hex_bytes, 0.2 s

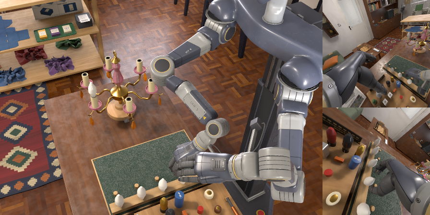R 90 1115 749, 0 100 0, -98 0 -18, 46, tips 15 16 124, 24 77 125, 6 77 125, -10 40 66, -21 39 59. L 112 785 537, -13 91 40, 98 16 -6, 96, tips 15 12 123, 21 -106 124, 4 -106 125, -13 -107 122, -28 -104 102. Base. Camera 1217, 0 72 70, 100 0 0

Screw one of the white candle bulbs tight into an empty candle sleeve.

7F6804908800800800846800800800800800800800800800800800800800800800800800800800800800000800800800800800800800800800800800800800800800800800800
